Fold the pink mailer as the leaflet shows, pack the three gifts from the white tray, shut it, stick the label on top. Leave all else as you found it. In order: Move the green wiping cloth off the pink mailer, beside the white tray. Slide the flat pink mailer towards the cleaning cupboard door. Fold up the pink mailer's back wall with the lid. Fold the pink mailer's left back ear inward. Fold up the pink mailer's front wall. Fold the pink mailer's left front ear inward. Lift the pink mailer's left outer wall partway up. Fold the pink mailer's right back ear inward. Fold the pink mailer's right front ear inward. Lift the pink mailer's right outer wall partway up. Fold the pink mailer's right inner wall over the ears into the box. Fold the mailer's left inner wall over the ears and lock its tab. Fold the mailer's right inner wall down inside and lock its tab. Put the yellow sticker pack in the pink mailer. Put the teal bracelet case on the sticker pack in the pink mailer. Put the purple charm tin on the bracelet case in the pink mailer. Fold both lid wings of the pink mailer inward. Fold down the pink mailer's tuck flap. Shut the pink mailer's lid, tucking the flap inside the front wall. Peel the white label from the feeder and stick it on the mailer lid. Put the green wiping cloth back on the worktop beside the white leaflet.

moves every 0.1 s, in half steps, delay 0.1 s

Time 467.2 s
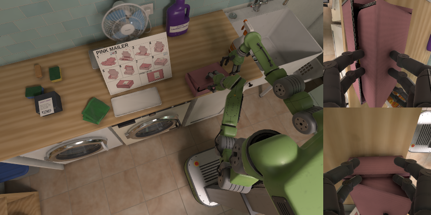C568 R614756422479597491539500408060t518462646i518538647m482538646r482461646e654689356 L585752398478583551467444576044t519529645i518470645m482470646r482529646e584716292

L505502491476500489500t500501500i500499500m500499500r500501500
L507502487471500486500t500501500i500498500m500498500r500501500
L507504486467500486500t500501500i500497500m500497500r500500499
L506508483469500487500t500507500i500492500m500492500r500506500
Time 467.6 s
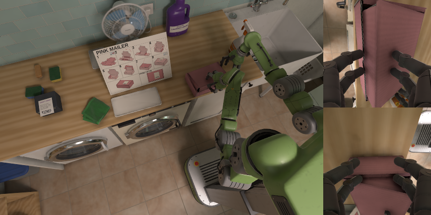C568 R614756423479597491539500408060t518462646i518538647m482539647r482463647e654689356 L586752395485592536463461585050t519534646i518468645m482468646r482535646e584712297

L506516483474500489500t500510500i500490501m500490501r500509500
L506522483480500491500t500510500r500508500
L506528483485500495500t500507500r500506500
L505524487491500497500t500501500
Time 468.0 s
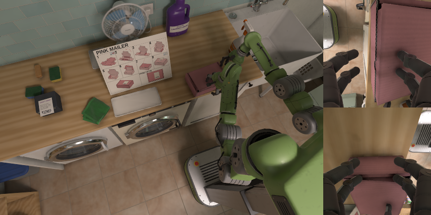C568 R614756423479597491539500408060t518462646i518538647m482538647r482462647e654689356 L588755391492598519461479590070t519544646i518458646m482458647r482546646e584708304

L503514492t500498501r500498501
R501510496m500497501 L501498498t500496501i500504500m500504500r500494501
R501496496 L498482499t500491500i500511499m500511499r500485500
R508476496 L495464496t500487499i500518498m500518498r500479499
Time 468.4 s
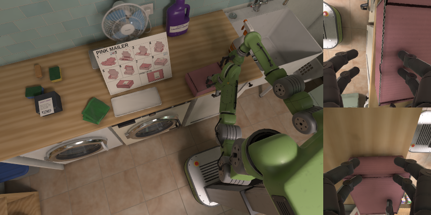C568 R614756422479597491539500408060t518462646i518538647m482538647r482462647e654689356 L589757390493598516461482590067t519543647i518460646m482459647r482547647e584708304

R518450496m500499500 L488446485t500502500i500495500m500496500r500499500
R525440494m500502499r500501499 L485442476m500490501
R524446492 L485448476i500488501
R517464493 L489462483
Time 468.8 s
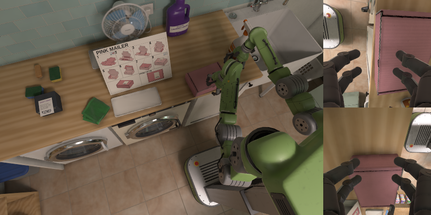C568 R618746422480598492538500408060t518462646i518538647m482537647r482461647e656686354 L586746387493598516461482590066t519542647i518460646m482460647r482541647e583705302

R508486496 L494484494
R502498501
hold
hold
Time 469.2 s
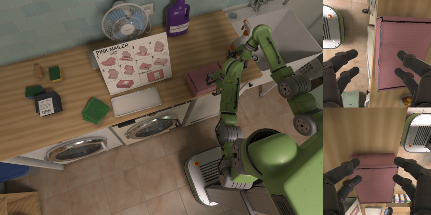C568 R620743422480598491538500408060t518462646i518538647m482538646r482462646e657684354 L585743386493598516461482590069t519543647i518458647m482458647r482543647e583703301

L501498496
hold
R500496494 L500496494
hold
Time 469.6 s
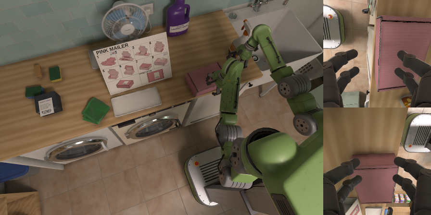C568 R620743422480598491538500408060t518462646i518538647m482538646r482462646e657684354 L585743386493598516461482590069t519543647i518458647m482458647r482543647e583703301

hold
R499500497
hold
R498498495t500502500i500498500m500498500r500502500 L499498496t500498500i500502500m500502500r500498500
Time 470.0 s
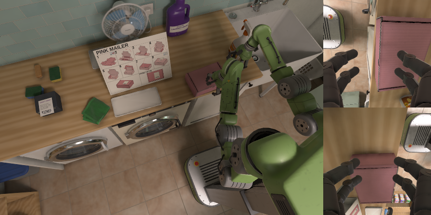C568 R620743422480598491538500408060t518462646i518538647m482538646r482462646e657684354 L585743386493598516461482590069t519543647i518458647m482458647r482543647e583703301

R489494488508500503500t500508500i500492500m500492500r500508500 L484492490499498497500t500495500i500505500m500505500r500495500
R476490479514502503500t500512500i500488500m500488500r500512500 L465482484498496493500
R459486466523504502500t500512500i500488500m500488500r500512500 L445474476497496490500t500495500i500505500m500505500r500495500
R446484460528504504500t500507500 L429468473496494488500t500495500i500505500m500505500r500495500
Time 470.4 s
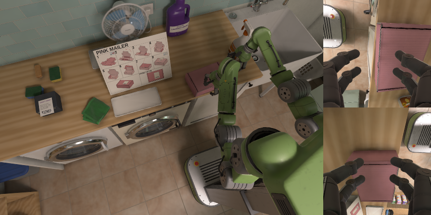C568 R616742419479598499537507407042t518472646i518530647m482530647r482470646e657686349 L580740384496599515459485590061t519539647i518462647m482462647r482539647e581702300

R442484454532506505500t500507498i500489497m500489497r500511497 L418474469495492485500t500495500i500505500m500505500r500495500
R442484454532506505500t500501500i500498500m500499500r500501500 L414480468493492485500t500495500i500505500m500505500r500495500
R441486456532504505500t500501500i500498500m500498500r500502500 L416492468493492485500t500495500i500505500m500505500r500495500
R443488459533504503500t500511497i500484495m500484495r500516495 L423498473494494487500t500495500i500505500m500505500r500495500
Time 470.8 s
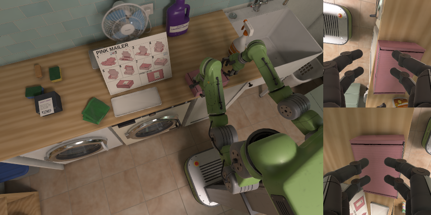C568 R603738410476594523533530411027t518478646i518521646m482522646r482478645e657693333 L562735377507599511453494588049t519533647i518467647m482467647r482533647e575698299

R443494457533506503500t500500501i500500501m500500501r500500501 L440502479495496490500t500495500i500505500m500506500r500495500
R443498457532506505500t500504499i500494499m500495499r500505499 L457502483498496493500t500494500i500505500m500506500r500495500
R443502457532506505500t500495502i500508503m500508503r500493503 L478502490499496497500t500494500i500505500m500506500r500495500
R444502455532506505500 Lt500495500i500505500m500506500r500495500
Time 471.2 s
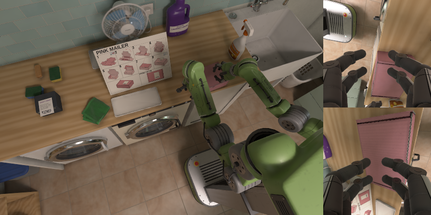C568 R590737402475585547528552420017t518482645i518515645m482516645r482484645e659699320 L550736373514599508449500586037t519526647i518473647m482474647r482527647e569695299

R446504455532504505500 L503498499t500494500i500505500m500506500r500495500
R450506461530504504500 Lt500495500i500505500m500506500r500495500
R460504469525504502500r500499500 Lt500495500i500505500m500506500r500495500
R471502479518502502500 Lt500495500i500505500m500506500r500495500
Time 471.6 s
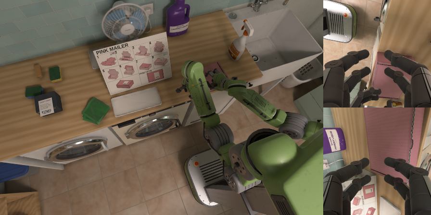C568 R578737394475571566524570433026t518479647i518521647m482521647r482480646e659705314 L550736373513599508449500586024t519519647i518479647m482481647r482522647e569695299

R485500488 Lt500495500i500505500m500506500r500495500
Lt500495500i500505500m500506500r500495500
Lt500495500i500505500m500506500r500495500
Lt500495500i500505500m500506500r500495500
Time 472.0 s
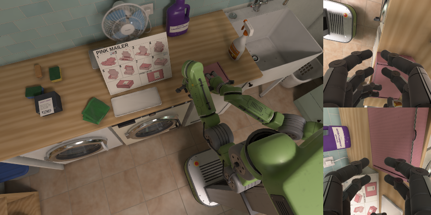C568 R575737392475567570523574437026t518479647i518521647m482521647r482479646e658706313 L550736373513599508449500586012t519513647i518484647m482488647r482516647e569695299

Lt500495500i500505500m500506500r500495500
Lt500495500i500505500m500506500r500495500
R503500499 Lt500495500i500505500r500495500
R504502501 L502500501t500497500i500505500r500495500
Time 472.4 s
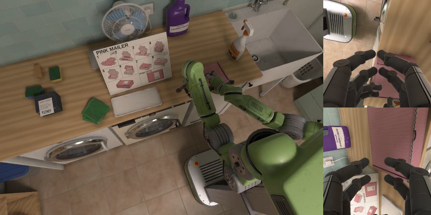C568 R575737392475567570523574437026t518479647i518521647m482521647r482479646e658706313 L550736373513599508449500586000t519506647i518490647m482494647r482510647e569695299

Li500505500r500494500
R502500501 Lt500493497i500510496m500510495r500491496
Lt500495498i500507497m500507497r500494497
Lt500497499i500504498m500505498r500497498
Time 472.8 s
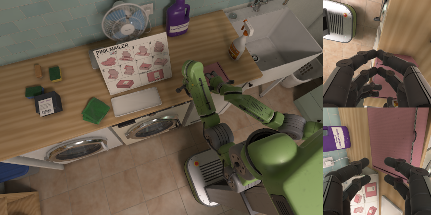C568 R576738393475567570523574437026t518479647i518521647m482521647r482479646e658706313 L550736373513599508449500586000t519505647i518493647m482495647r482507647e569695299

Lt500497498i500504498m500505498r500496498
Li500505498
Lt500496498r500495498
Li500506497m500506497r500494497 B500503500
B500507500
B501512499
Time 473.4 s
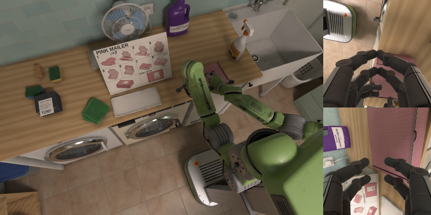C568 R575738393475567570523574437026t518479647i518521647m482521647r482479646e658706312 L550736373513599508449500586000t519505647i518493647m482495647r482508647e569695299

Li500505498r500495498 B501516499
Lm500505497 B501520500
Lt500497498 B502523500
B502527500
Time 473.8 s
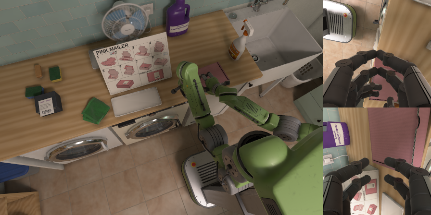C568 R568738391475567570523574437026t518479647i518521647m482521647r482479646e652706311 L543736371513599508449500586000t519505647i518492647m482495647r482508646e563695297

Lm500505498 B502531500
B502534500
Lr500496498 B503537499
Lm500505498 B503541499
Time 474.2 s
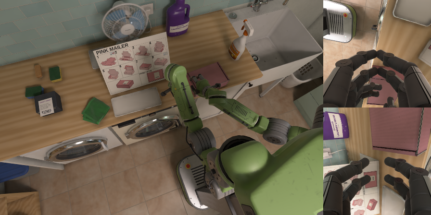C568 R555738387475567570523574437026t518479647i518521647m482521647r482479646e639706307 L529736368513599508449500586000t519505646i518493647m482495647r482508646e550695294

Li500504498 B503544500
B504547500
B504550500
B504553499
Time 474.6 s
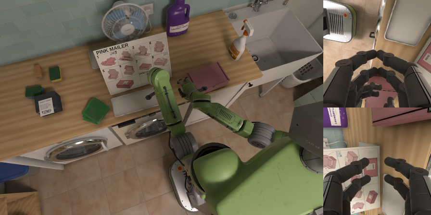C568 R536738382475567570523574437026t518479647i518521647m482521647r482479646e621706302 L510736363513599508449500586000t519505646i518492647m482495647r482508646e532695289

Lm500504498 B504555499
B504557499
Lt500498499 B504559500
B504560500
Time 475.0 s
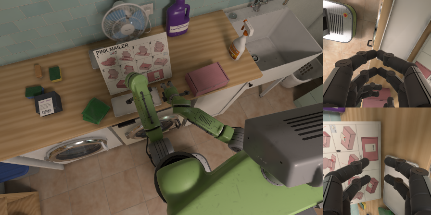C568 R512738376475567570523574437026t518479647i518521647m482521647r482479646e598706296 L487736356513599508450500586000t519505646i518492647m482495646r482508646e508695283

B504562500
B505564499
B505565499
B505565499
